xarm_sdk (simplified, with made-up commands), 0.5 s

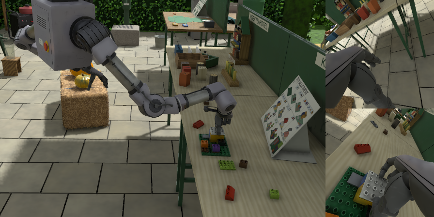R 587 -370 52, 0 1 -100, 67 74 1, 30, tips 15 16 108, 24 77 109, 5 45 63, -12 43 56, -28 40 51. L 345 482 25, 0 0 -100, -100 0 0, 96, tips 15 12 123, 26 -105 124, 5 -106 125, -16 -106 122, -40 -102 103. Base. Camera -470 -1468 819, 51 76 -40, 84 -54 4
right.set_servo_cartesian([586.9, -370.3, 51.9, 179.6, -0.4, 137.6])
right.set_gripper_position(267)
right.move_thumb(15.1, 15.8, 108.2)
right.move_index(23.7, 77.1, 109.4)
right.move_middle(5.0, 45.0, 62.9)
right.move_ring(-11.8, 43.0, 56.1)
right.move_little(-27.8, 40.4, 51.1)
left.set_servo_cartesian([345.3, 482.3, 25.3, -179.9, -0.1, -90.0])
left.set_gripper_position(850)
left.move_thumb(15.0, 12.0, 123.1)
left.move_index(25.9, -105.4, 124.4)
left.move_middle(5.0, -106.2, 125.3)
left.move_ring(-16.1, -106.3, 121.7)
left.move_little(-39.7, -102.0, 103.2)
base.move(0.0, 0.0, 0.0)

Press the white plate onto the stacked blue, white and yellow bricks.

right.set_servo_cartesian([575.9, -367.2, 23.8, 180.8, -0.8, 137.7])
right.set_gripper_position(128)
right.move_thumb(17.1, 34.7, 104.5)
right.move_index(22.6, 58.8, 103.8)
right.move_middle(5.0, 45.0, 62.4)
right.move_ring(-11.8, 43.0, 55.5)
right.move_little(-27.6, 40.5, 51.1)
left.set_servo_cartesian([343.7, 483.9, 25.3, -180.0, 0.0, -90.0])
base.move(0.1, 0.1, 0.0)
